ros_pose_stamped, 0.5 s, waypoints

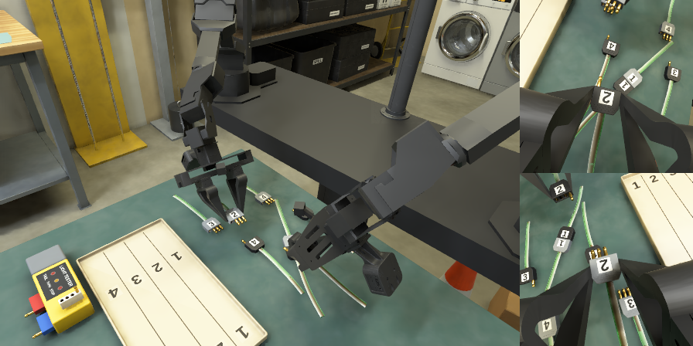R 477 22 64, 10 59 -80, 99 -14 2, 31. L 454 172 68, 1 -51 -86, -100 -4 2, 31. Camera 790 403 518, -57 -57 -59, -71 70 2
right_pose: {position: {x: 0.4775, y: 0.0218, z: 0.0643}, orientation: {x: -0.714, y: -0.624, z: -0.246, w: 0.200}}
right_gripper: {position: 0.0313}
left_pose: {position: {x: 0.4538, y: 0.1720, z: 0.0678}, orientation: {x: 0.699, y: -0.665, z: 0.184, w: 0.188}}
left_gripper: {position: 0.0313}

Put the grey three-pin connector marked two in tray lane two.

right_pose: {position: {x: 0.5553, y: 0.0145, z: 0.0737}, orientation: {x: -0.654, y: -0.661, z: -0.349, w: 0.116}}
right_gripper: {position: 0.0213}
left_pose: {position: {x: 0.5038, y: 0.1584, z: 0.0283}, orientation: {x: 0.701, y: -0.656, z: 0.197, w: 0.196}}
left_gripper: {position: 0.0218}
